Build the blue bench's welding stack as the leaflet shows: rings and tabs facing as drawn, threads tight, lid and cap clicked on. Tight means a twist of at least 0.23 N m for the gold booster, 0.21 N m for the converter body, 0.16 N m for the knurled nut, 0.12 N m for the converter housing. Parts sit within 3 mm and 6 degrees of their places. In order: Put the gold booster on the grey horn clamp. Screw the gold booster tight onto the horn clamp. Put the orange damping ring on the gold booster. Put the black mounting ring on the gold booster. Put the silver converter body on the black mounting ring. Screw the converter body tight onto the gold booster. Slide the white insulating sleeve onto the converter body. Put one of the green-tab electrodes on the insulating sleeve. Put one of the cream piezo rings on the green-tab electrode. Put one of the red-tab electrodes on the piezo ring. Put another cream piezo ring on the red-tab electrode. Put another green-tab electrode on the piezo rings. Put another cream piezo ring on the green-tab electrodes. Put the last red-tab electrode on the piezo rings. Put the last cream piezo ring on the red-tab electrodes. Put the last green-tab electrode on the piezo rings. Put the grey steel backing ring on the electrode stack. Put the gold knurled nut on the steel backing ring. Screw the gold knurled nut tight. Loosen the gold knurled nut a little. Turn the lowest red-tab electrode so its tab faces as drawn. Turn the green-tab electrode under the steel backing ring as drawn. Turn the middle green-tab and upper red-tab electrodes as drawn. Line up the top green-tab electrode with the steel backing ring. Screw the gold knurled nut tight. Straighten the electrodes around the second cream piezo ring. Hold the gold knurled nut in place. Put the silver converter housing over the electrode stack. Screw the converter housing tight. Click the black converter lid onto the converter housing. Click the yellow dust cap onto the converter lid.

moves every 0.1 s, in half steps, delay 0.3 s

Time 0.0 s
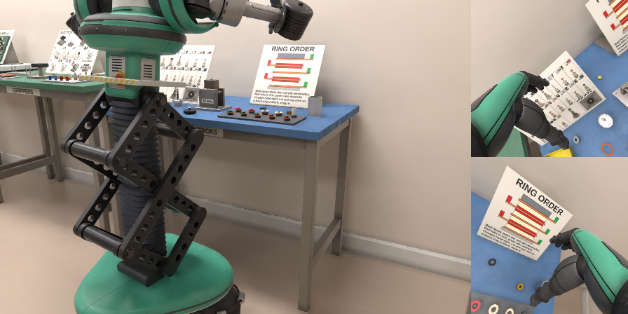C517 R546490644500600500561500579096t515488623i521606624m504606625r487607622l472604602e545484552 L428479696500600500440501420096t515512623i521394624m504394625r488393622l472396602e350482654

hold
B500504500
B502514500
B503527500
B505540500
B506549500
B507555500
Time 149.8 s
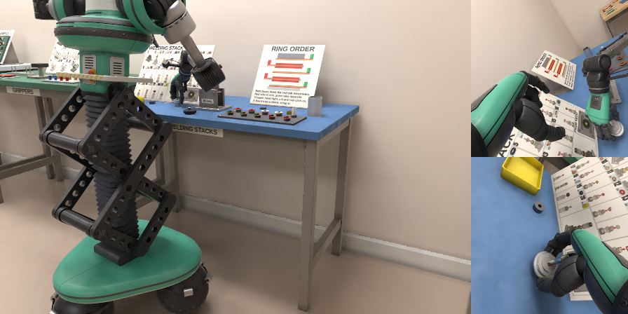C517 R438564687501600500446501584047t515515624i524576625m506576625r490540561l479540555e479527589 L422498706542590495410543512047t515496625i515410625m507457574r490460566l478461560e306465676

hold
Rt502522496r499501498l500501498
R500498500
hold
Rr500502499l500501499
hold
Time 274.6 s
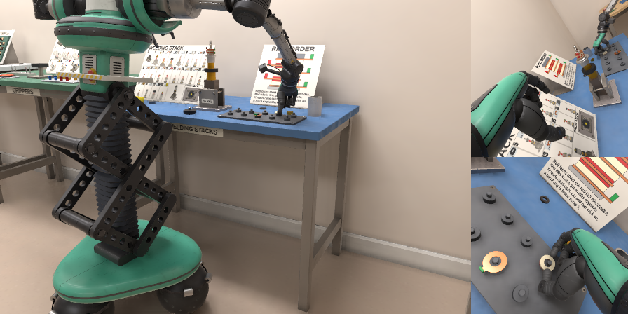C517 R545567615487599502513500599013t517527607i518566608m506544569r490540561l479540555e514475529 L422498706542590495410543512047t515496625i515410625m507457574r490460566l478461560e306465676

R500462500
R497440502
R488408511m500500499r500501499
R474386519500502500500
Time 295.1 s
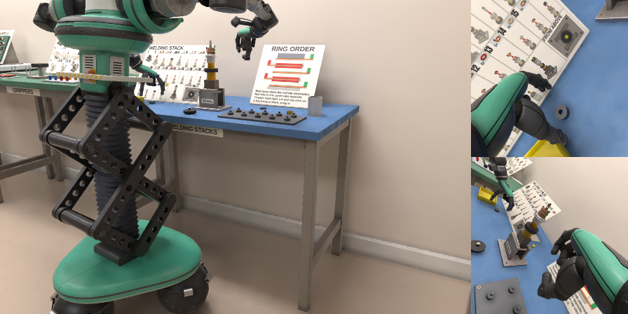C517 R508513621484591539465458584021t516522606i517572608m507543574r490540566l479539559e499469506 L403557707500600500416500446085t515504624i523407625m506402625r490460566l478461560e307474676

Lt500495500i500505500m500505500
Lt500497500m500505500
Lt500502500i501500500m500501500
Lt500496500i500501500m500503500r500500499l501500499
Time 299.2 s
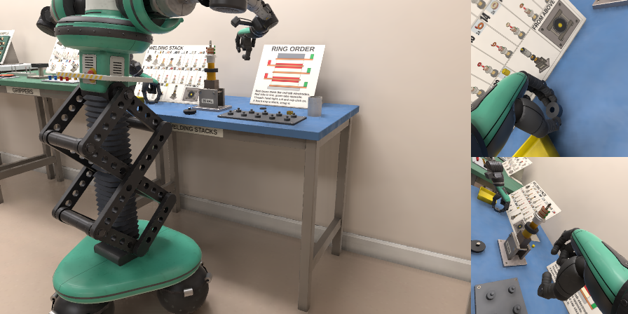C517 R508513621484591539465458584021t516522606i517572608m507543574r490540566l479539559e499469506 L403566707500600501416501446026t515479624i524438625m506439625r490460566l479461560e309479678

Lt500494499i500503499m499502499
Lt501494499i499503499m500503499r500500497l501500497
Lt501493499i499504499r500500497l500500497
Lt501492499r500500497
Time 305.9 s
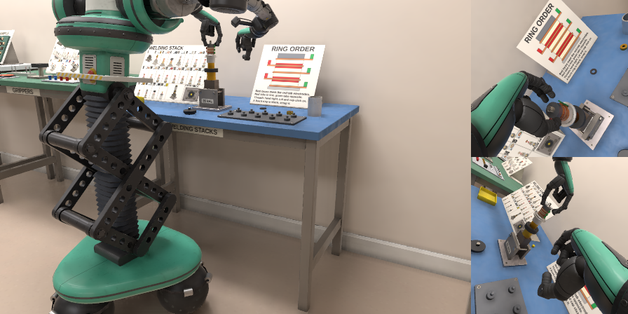C517 R508513621484591539465458584021t516522606i517572608m507543574r490540566l479539559e499469506 L477501669501600500416501445036t515479624i524427626m506428625r490461564l479461559e383476694

hold
hold
hold
hold
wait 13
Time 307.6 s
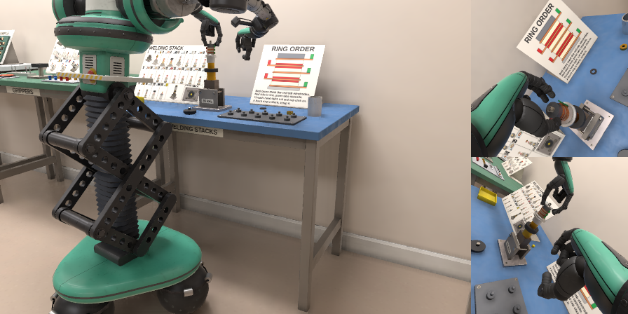C517 R508513621484591539465458584021t516522606i517572608m507543574r490540566l479539559e499469506 L477501669501600500416501445036t515479624i524427626m506428625r490460566l479461560e383476694

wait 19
Rt501500501i500500501m500500501
Rt501497507i500506509m499500509
Rt501486515i501518516m498507527
Rt500475516i505527514m499533545
Rt501472509i506522507m499557539
Rt499482502i506510501m501548520
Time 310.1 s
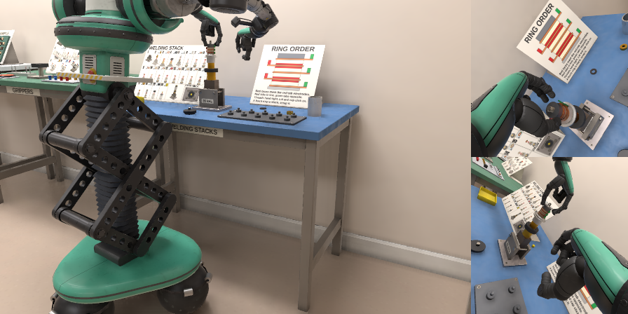C517 R508513621484591539465458584025t517520611i516577615m506543580r490540566l479539559e499469506 L477501669501600500416501445036t515479624i524427626m506428625r490460566l479461560e383476694

Rt498492499i503505499m502531503
Rt498497499
hold
Rm501502500
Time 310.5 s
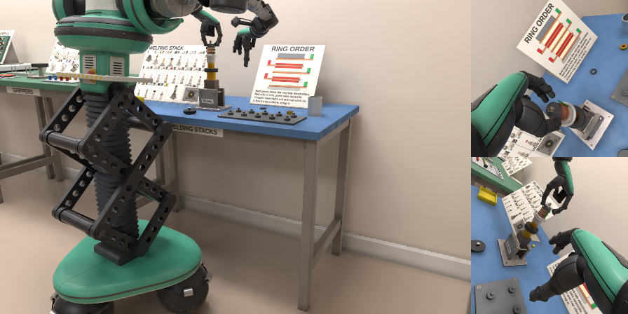C517 R508513621484591539465458584095t517490624i523603625m505598626r490540566l479539559e499469506 L477501669501600500416501445036t515479624i524427626m506428625r490460566l479461560e383476694

R502500499t499506501i500495501m501497500 L500498500
R514510504497498499500t499512501i500489501m500491500 L498484501
R533524509495498499500t500515501i500486501m500487500 L495466503
R564548519488494495500t500512500i500488500m500487500 L472452519500510500500
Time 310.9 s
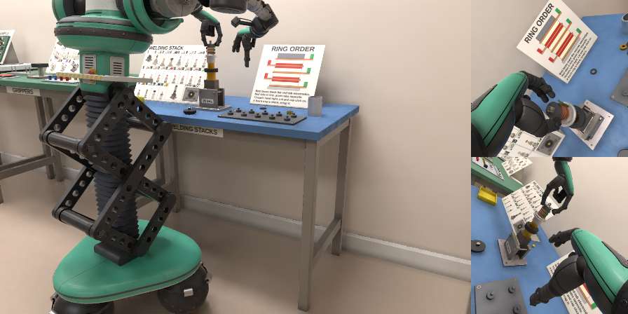C517 R509513621484591539465458584096t515490624i523604625m506605625r490540566l479539559e499469506 L477501669501600500416501445036t515479624i524427626m506428625r490460566l479461560e383476694

R591568526482492492500t500512500i500489500m500488500 L443452537498526501500e427486521
R604580532476490486500t500513500i500489500m500488500 L414464559498548501500
R608582535472488484500t500512500i500489500m500488500 L396482572498566501500
R608586535471488482500t500504500i500495500m500489500 L387500577498580501500
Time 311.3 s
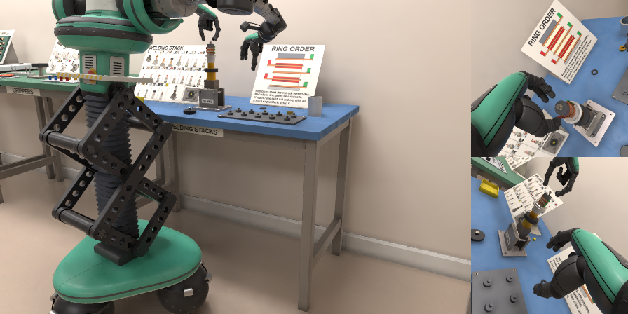C517 R518520623485593533462463585069t515505624i523588626m506591625r490540566l479539559e503469511 L474494672501600500414501449036t515479624i524427626m506428625r490460566l479461560e382474695

R607590533471488482500t500502500i500495500m500495500 L386508575498586501500
R602594529474490483500t500502500m500497500 L388514574500588500500
R591592526478490485500t500502500i500498500e515530625 L391516575500586500500
R563576517486494487500t501512498i500494499m500493499r500501498l500500499e507526595 L394520573498576501500
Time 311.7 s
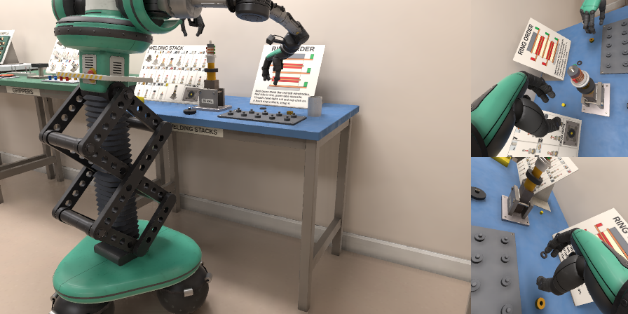C517 R543540630493599511451487586045t515517625i523577626m506575625r490540566l479539559e517474539 L450491687500600500400500503036t515479624i524427626m506428625r490460566l479461560e350477697

R534554511t500501500i500498500m500499500r500501500l500499500 L402524566498562501500
R513528502497500495500i500501500 L426524547498540501500
R504508500r500500501l500500501 L451520528498522501500
L477512513
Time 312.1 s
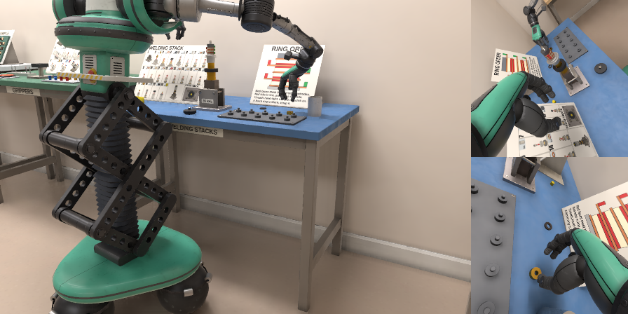C517 R557556633499600500446499584032t516524624i523571625m506571625r490541565l479539559e519480559 L429495702501600501415500553036t515479624i524427626m506428625r490460566l479461560e337480694

R502500499m500501500
hold
hold
R500510500t500503500i500498500m500498500
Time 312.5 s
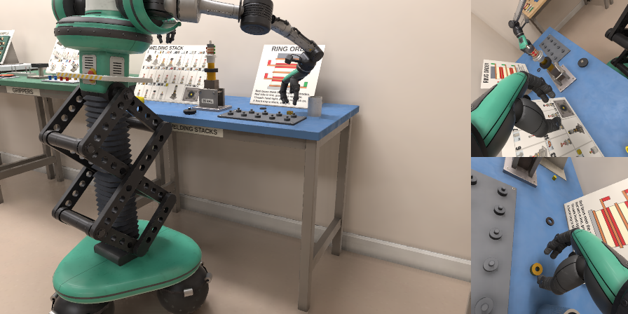C517 R557557633501600500446501584040t515519625i523574625m506574625r490541566l479539560e519480560 L422498706501600500421500561036t515479624i524427626m506428625r490460566l479461560e334480693

R500520500i500499500m500499500
R500534500t500508499i500497500m500497500r500500498l500500498
R500540500t500501500i500499500m500500501r500499500l501500500
R500536500t500504499i500497499m500498499r500500499l501500500
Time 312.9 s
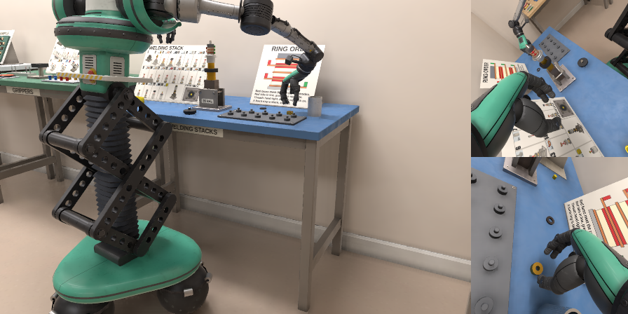C517 R558559633501600499446501584037t515521625i523573625m506573625r490541566l479539560e519481561 L422498706500600500420500561036t515479624i524427626m506428625r490460566l479461560e334480693

R500524500t500500501i500498500m500498500r500500501l500500501
Rt500503500i500496500m500495500
Rt500503500
Rt500505500i500496500m500495500
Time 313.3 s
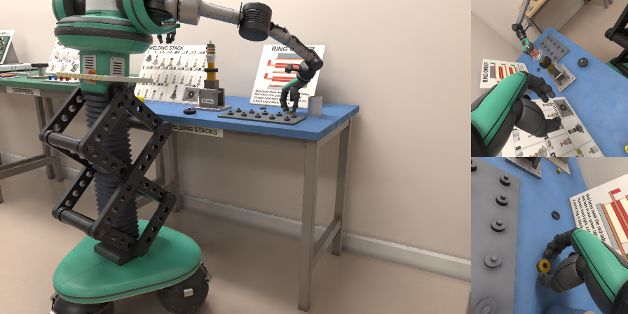C517 R558566633501600499446501584031t515525624i523570625m506571625r490540565l479539559e518485563 L422498706500600500420500561036t515479624i524427626m506428625r490460566l479461560e334480693

Rt500504500i500496500m500495500
R500500500t500504500i500496500m500495500
Rt500500499i500501500m500499500
Rt500505499i500499500m500499499r500500499l500500499
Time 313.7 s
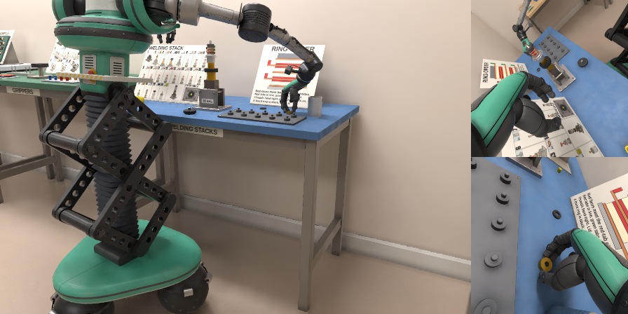C517 R558567634501600500446501584022t515529624i523566625m506566625r490540566l478539560e518486564 L422498706500600500420500561036t515479624i524427626m506428625r490460566l479461560e334480693

Rt501510497i500497499m500497498r500500497l501500497
Rt501512497i499495499m500495498
Rr500500497l501501497
Ri499495498m500494498r500500497
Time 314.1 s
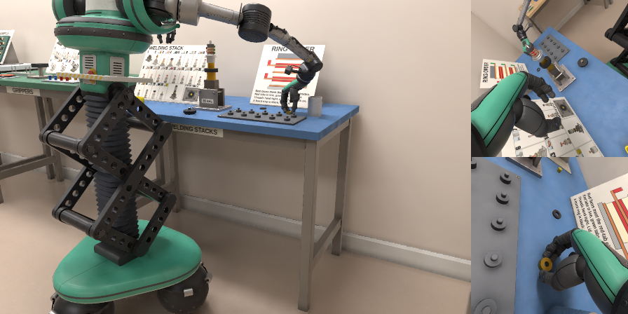C517 R558567634501600500446501584021t515529624i524566625m506565625r490540565l478539559e518486564 L422498706500600500420500561036t515479624i524427626m506428625r490460566l479461560e334480693

Rl500500498
Rr500500497l500500498
Rl500500498
Rr500501497l500501498
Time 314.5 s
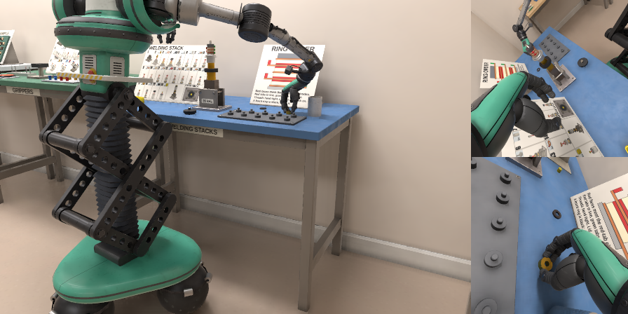C517 R558567634501600500446501584019t515531624i523565625m507564625r491540561l479540555e518486564 L422498706500600500420500561036t515479624i524427626m506428625r490460566l479461560e334480693

hold
hold
Rr499501498l500501498
hold
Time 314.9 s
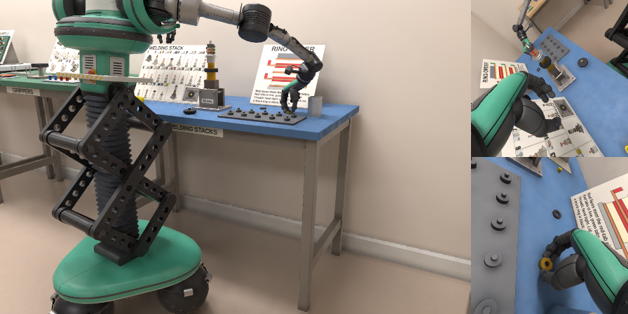C517 R558567634501600500446501584019t515531624i523565625m507564625r491541558l479540553e518486564 L422498706500600500420500561036t515479624i524427626m506428625r490460566l479461560e334480693

hold
R499490498i500495499r500502499
R499476498
R500446500
R498416501
R491386501500496500500e509444463
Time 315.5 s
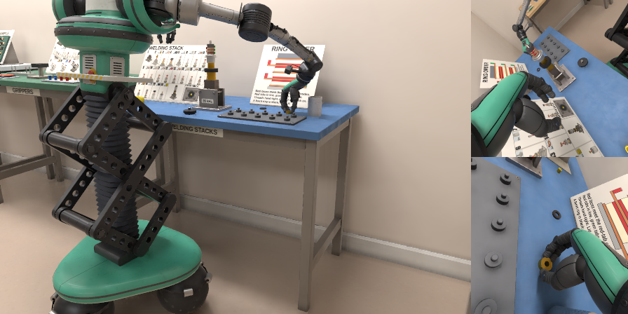C517 R558565633501600500446501584019t515531624i524565625m507564625r490543556l478542551e518485563 L422498706500600500420500561036t515479624i524427626m506428625r490460566l479461560e334480693

R478370499500490500500e508440461
R459366501501476502500e503444468
R438374501499464503500 L498500501
R420382509498452501500
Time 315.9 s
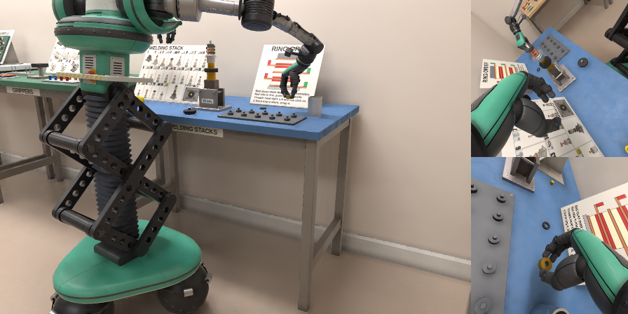C517 R556544634501600500444501583019t515531624i524565625m507564625r490543556l478542551e519474555 L422498706500600500420500561036t515479624i524427626m506428625r490460566l479461560e334480693

R408392512498446501500
R396402520498440501500
R390412526499438503500e500468537
R384422535499434503500e499468554
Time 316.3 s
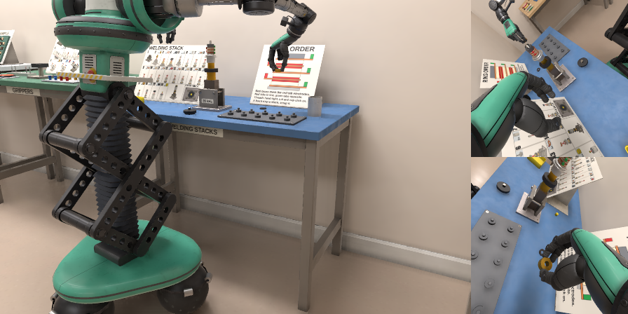C517 R541519635501600500422501562019t515531624i524565625m507564625r490543556l478542551e519467552 L422498706500600500420500561036t515479624i524427626m506428625r490460566l479461560e334480693

R381428541498434501500e496472569
R378436549498434501500e491472584
R378446557498438501500e483472595
R380456564499442503500e474474607
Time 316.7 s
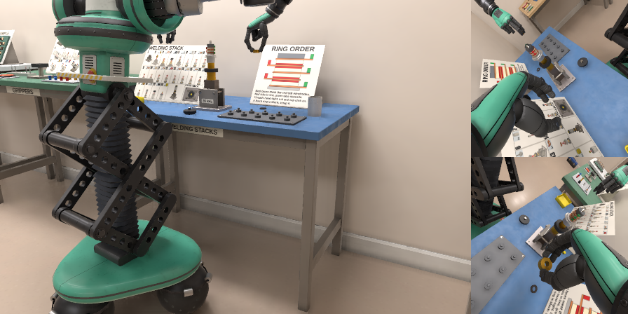C517 R518503642501600501402501522019t515531624i524565625m507564625r490543556l478542551e519461561 L422498706500600500420500561036t515479624i524427626m506428625r490460566l479461560e334480693

R381464571499446503500e463480616
R389478576498454501500e452484613
R402486575500464500500
R430498559500478500500
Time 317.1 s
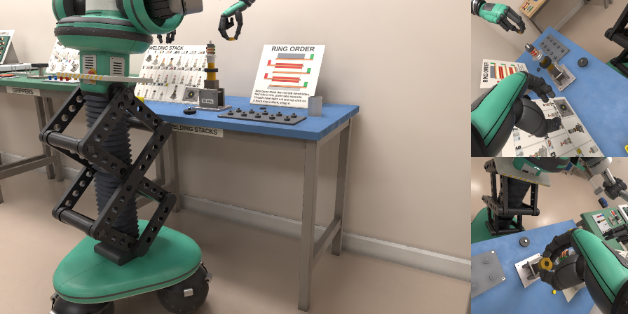C517 R493493655501600500402501480019t515531624i524565625m507564625r490543556l478542551e514455582 L422498706500600500420500561036t515479624i524427626m506428625r490460566l479461560e334480693

R457504538501490502500
R482506517
hold
R500500500502500499500
